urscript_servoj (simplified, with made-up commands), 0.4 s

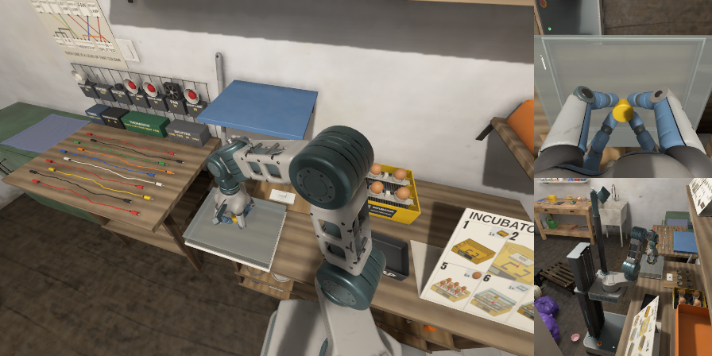R joints -23 -47 16 110 0 54 24, 337 402 931, 0 0 -100, 70 71 0, 27, tips 0 -23 155, 23 0 156, 0 23 156, -23 0 155. Torso joints 578. Base. Head 18 48. Camera 15 188 1548, 64 21 -74, 31 -95 0
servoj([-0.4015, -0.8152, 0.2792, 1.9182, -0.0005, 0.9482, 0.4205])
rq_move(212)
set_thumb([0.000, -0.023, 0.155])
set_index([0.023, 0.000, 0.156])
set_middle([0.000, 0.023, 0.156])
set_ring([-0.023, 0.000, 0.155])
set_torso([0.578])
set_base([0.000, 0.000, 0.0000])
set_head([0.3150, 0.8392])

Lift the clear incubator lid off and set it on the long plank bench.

servoj([-0.4002, -0.8145, 0.2832, 1.9210, -0.0013, 0.9420, 0.4186])
rq_move(205)
set_thumb([0.000, -0.026, 0.155])
set_index([0.027, 0.000, 0.156])
set_middle([0.000, 0.027, 0.156])
set_ring([-0.026, 0.000, 0.155])
set_head([0.3120, 0.8381])
